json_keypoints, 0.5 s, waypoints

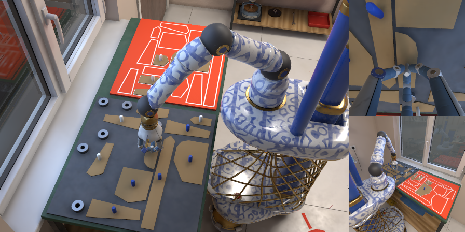R 470 259 46, -1 0 -100, 88 -47 -1, 9, tips 0 -13 145, 11 6 145, -11 6 146. Base. Camera 229 1014 1233, 12 -61 -78, -98 -20 0
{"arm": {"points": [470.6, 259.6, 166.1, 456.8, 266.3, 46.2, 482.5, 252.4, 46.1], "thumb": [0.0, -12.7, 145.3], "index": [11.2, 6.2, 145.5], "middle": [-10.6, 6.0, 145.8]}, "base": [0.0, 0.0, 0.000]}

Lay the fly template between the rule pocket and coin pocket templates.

{"arm": {"points": [480.1, 210.4, 216.1, 470.1, 213.6, 96.2, 489.0, 207.1, 96.1], "thumb": [0.0, 1.5, 138.0], "index": [-7.2, -3.5, 134.0], "middle": [7.2, -4.2, 133.5]}}
